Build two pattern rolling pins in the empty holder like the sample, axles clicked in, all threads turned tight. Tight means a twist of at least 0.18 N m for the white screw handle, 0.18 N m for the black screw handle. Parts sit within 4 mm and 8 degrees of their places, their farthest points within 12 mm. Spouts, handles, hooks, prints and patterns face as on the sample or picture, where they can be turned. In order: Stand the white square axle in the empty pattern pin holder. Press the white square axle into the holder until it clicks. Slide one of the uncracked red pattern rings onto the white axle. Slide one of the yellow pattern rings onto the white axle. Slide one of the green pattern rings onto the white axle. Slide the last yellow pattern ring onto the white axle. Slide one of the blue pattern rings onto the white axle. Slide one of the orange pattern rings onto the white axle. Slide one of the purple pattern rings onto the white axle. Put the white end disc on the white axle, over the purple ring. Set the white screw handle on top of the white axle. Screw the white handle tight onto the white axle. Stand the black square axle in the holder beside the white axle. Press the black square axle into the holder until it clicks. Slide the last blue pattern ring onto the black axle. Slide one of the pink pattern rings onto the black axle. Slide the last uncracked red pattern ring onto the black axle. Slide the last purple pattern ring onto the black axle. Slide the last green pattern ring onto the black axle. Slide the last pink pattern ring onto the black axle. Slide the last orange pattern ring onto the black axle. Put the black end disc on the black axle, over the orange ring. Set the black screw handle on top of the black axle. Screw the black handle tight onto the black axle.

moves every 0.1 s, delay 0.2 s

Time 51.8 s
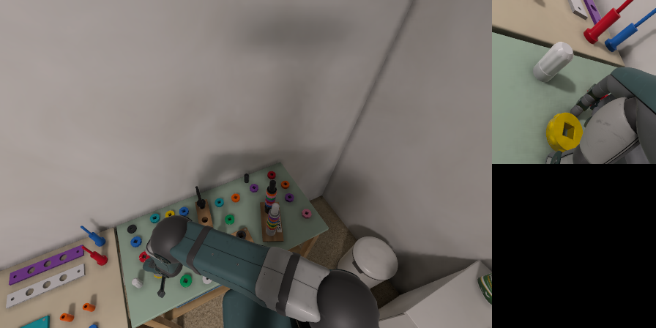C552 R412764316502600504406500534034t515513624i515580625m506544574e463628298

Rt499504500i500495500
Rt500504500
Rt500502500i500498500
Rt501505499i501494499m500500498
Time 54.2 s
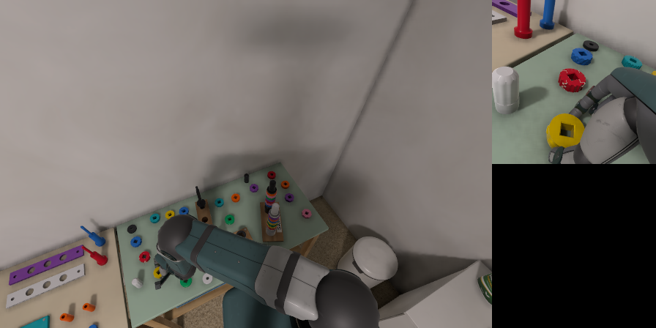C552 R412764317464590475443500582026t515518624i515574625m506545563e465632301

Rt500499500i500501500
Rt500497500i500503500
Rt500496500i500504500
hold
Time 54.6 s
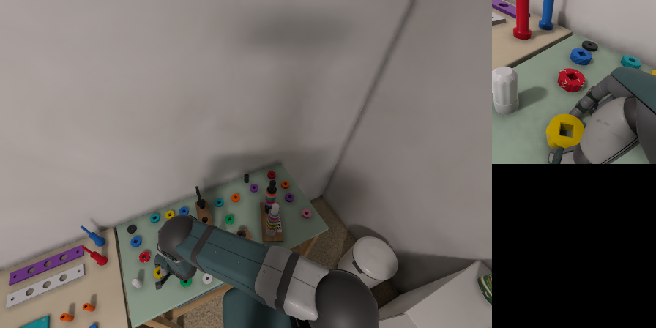C552 R412765317464590475443500582029t515517624i515576625m506545563e466632301

Ri500502500m500499504
Rm500500506
Rt500506500i500495500m500499511
hold
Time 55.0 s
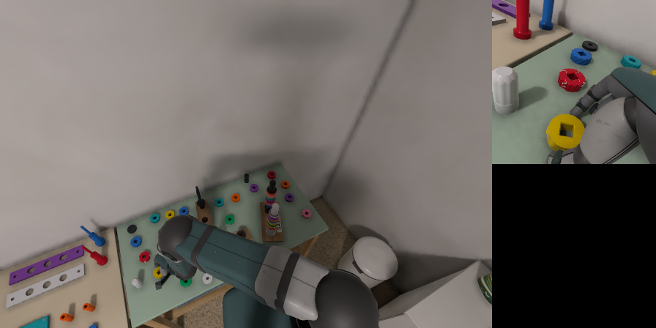C552 R412765317464590475443500582033t515514625i515579625m506544566e466632301

Ri500495500
Rt500501500i500498500
Rt501505499i501494499m500500499
Rt501509498i501490498m500500497
R500498500t501511498i501489498
R501493500t501511498i501489498m500500497
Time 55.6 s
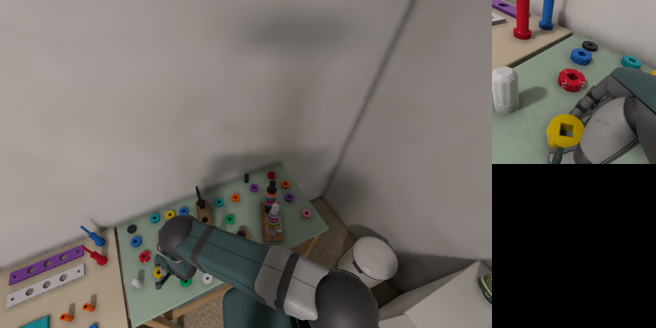C552 R412765317464590475443500582026t515518624i515574625m506543574e466632301

R502486500m500500497
R505474502500501500500m500500497
R512464505499502500500m500500497
R522459509499504500500
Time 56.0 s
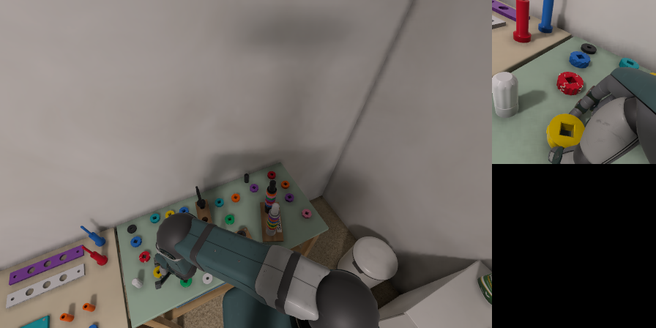C552 R413760317464590476443500582025t515519624i515574625m507543570e465625301

R531459512500505500500m500500497
R535460513500506500500
R536461514500507500500m500500497
R537462514500508500500
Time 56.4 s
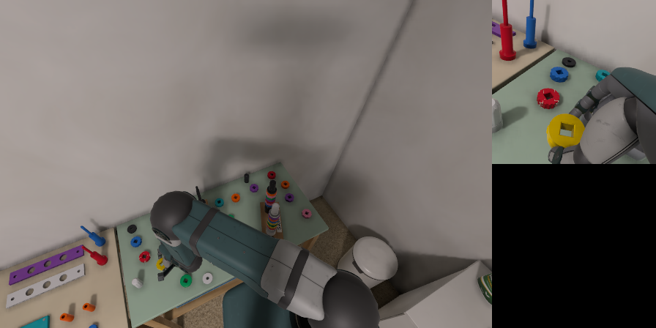C552 R424742321462590478449500586025t515519624i515574625m507543566e468607307

R538464514499508499500
R539465515500508499500t500510499m500501498
R541467516500509500500
R542469517500510500500
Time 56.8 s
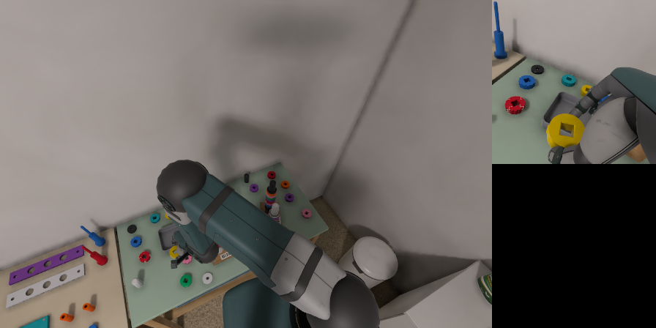C552 R440726328460590482460500591025t515519624i515574625m507543564e477590313

R543470517500511500500
R543472517500511500500
R541475516500511499500
R534484514500509499500
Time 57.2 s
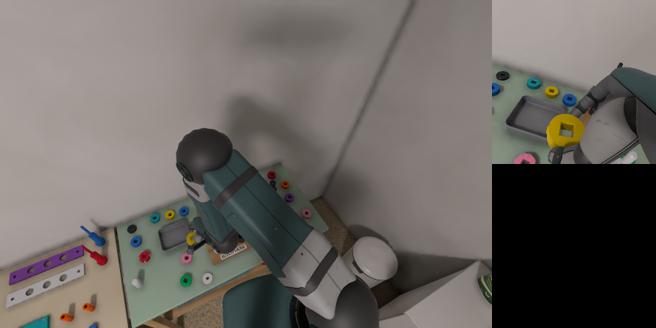C552 R458712335457590489474500597026t515518624i515574625m507544563e489577319

R526495511500507500500
R515506506500504500500
R506511503
R502508502
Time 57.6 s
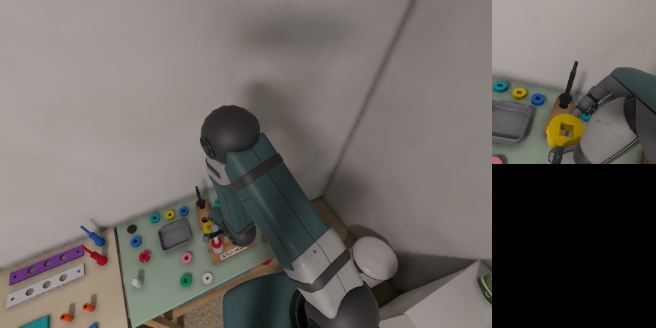C552 R471706340456590494486500599026t515518624i515574625m507544563e496574323

R501503501500500500500
hold
hold
R499504500500497497500
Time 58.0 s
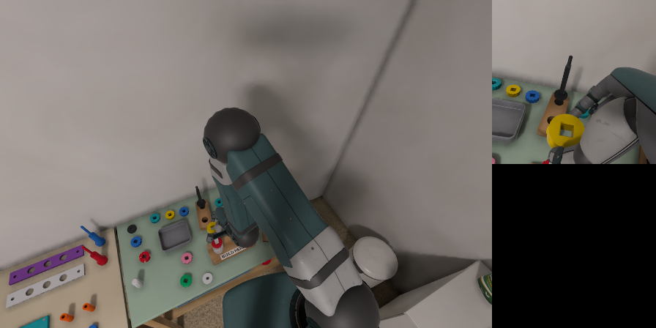C552 R472709341456590494487500599026t515518624i515574625m507544563e495576324

R498509501501495495500
R499517501501496496500
R500523500
R500527500
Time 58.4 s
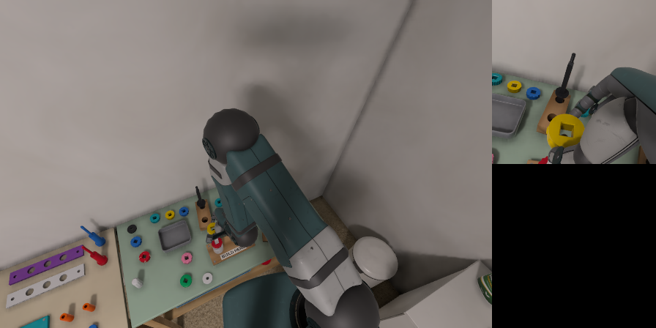C552 R471712341461592493482500598026t515518624i515574625m507544563e494579325

R500529500
R500535500
R500540500
R500537500
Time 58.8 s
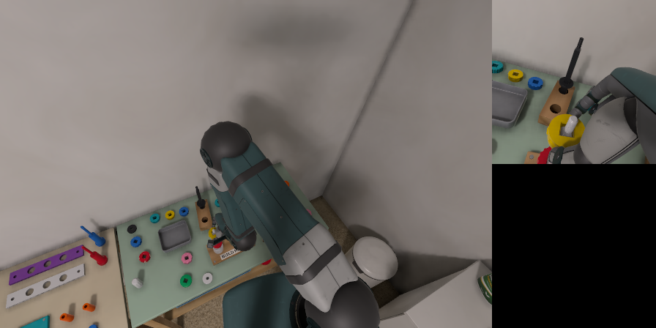C552 R471725341462592493482500598026t514518624i515574625m507544563e491593329

R501529500
R501518500
R501508501t501508499i501492499
Rt500503500i500497500
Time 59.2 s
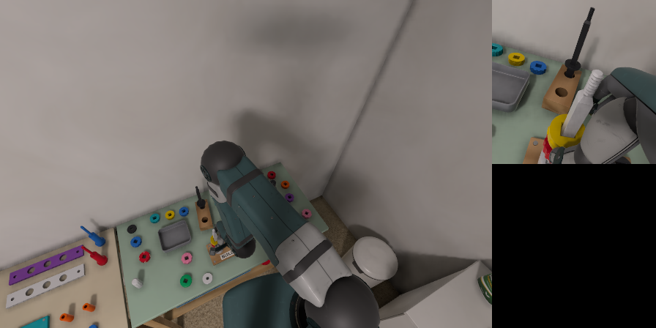C552 R471740341461592493482500598026t514519624i515574625m507544563e489607331

R500500500t500499500i500501500
Rt500497500i500503500
Rt500495500i500505500
Rt500494500i500506500m500499505
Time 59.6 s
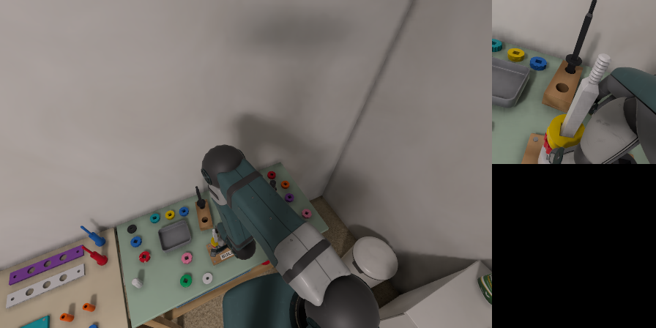C552 R471741341461592493482500598028t514517624i515575625m507544563e489607331

Rt501496500i500504500m500499506
Rt501499500m500501507
Rm500500506
Rm500500505
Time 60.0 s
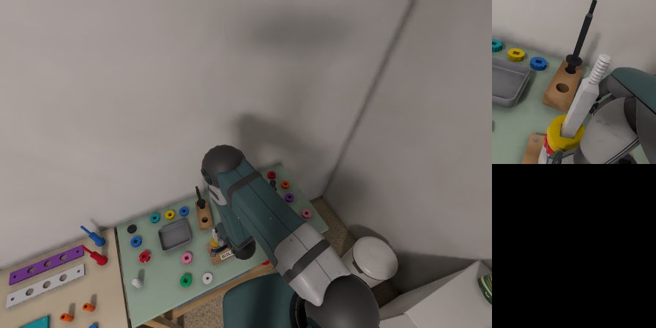C552 R472741341461592493482500598036t514512624i515581625m507543568e489607331

hold
Rm500500502
hold
R500499500
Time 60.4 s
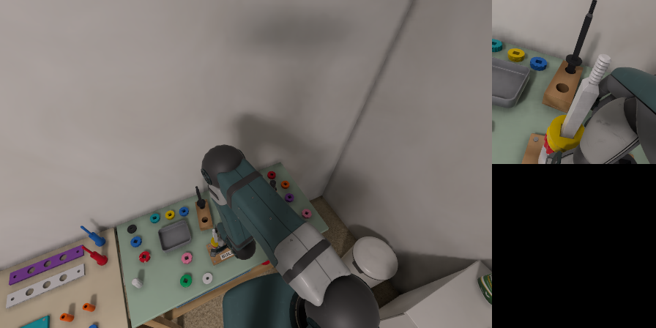C552 R472741341461592493482500598035t515512624i515581625m507543574e489607331

R500493500
R502485502500501500500
R508480507500504501500
R514480514500507502500
R524493525499512503500
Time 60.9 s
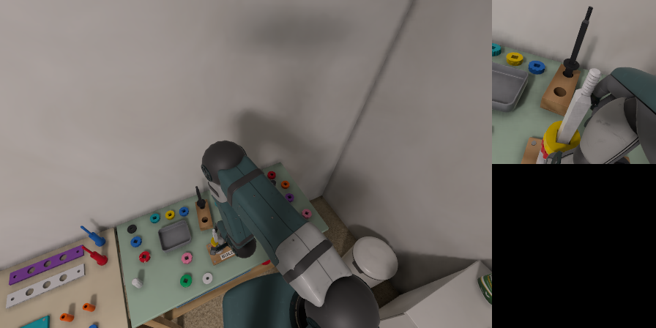C552 R473735343461592494484500599035t515512624i515581625m507544574e491602332

R530510535499516504500
R525525541500515504500
R515534542500511503500
R505540540501507502500
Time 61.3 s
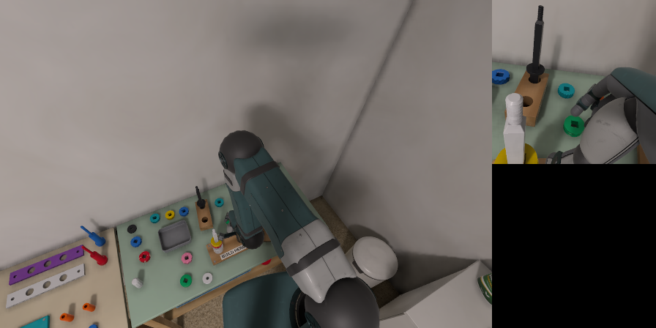C552 R482738357455589502505500600035t515512624i515581625m507544574e501605339

R499541536501504501500
R498534529500503500500
R498525522500502500500
R499514513
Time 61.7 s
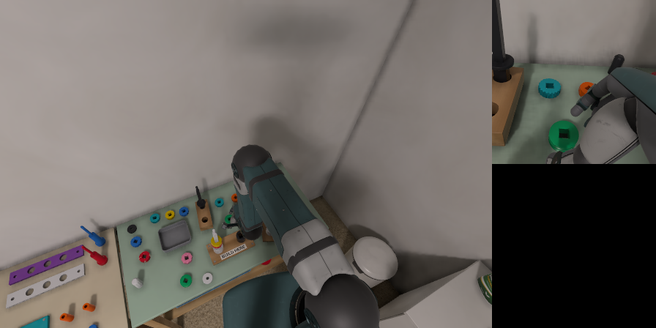C552 R482755372454588505513501599035t515512624i515581625m507544574e506621342

R501506505
hold
hold
hold
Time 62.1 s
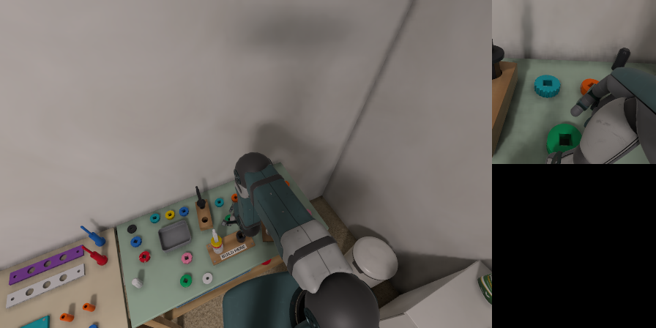C552 R482759376454588506513500599035t515512624i515581625m507544574e506625342

hold
R500507501
R500513501
R500514501
R501511500
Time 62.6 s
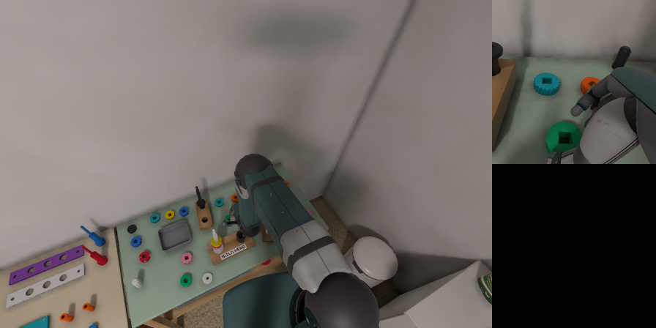C552 R482761376454588506513500599035t515512624i515581625m507544574e507628342

R501506500
hold
R500500500
Rt500505500i500495500
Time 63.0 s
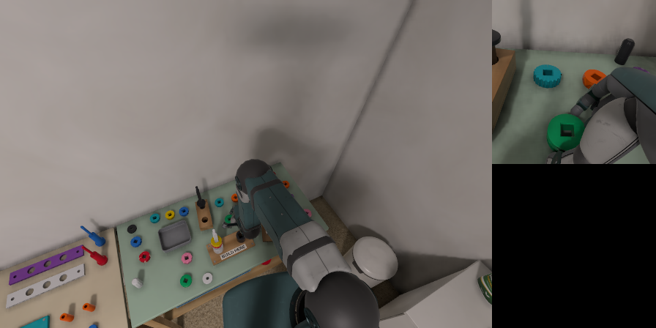C552 R482765376454588506513500599035t515512624i515581625m507544574e507631341

hold
Ri500495500
Rt500504500i500495500
Rt500504500
Rt501501500i501498500
Rt501505499i501495499m500500499
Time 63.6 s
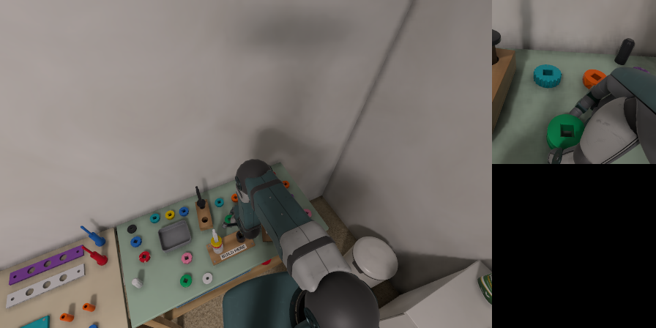C552 R482764376454588506513500599028t515517625i515575626m507544574e507631341

Rt501509498i501491498m500500497
Rt501510498i501490498
Rt501511498i501490498m500500497
Rt500511499m500500497
Rm500500497
Rm500500497
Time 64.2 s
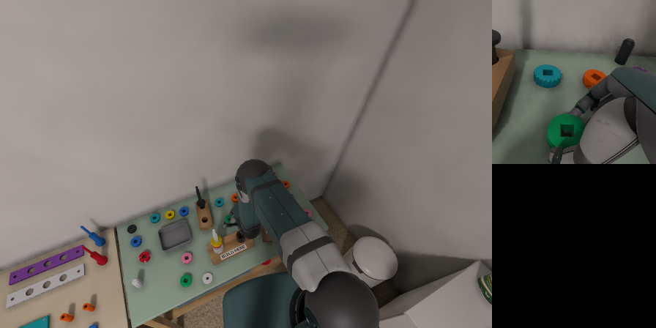C552 R482764376454588506513500599026t515518624i515574625m507544571e507631341

R500499500
R500493500m500500497
R500484499
R501470495m500500497
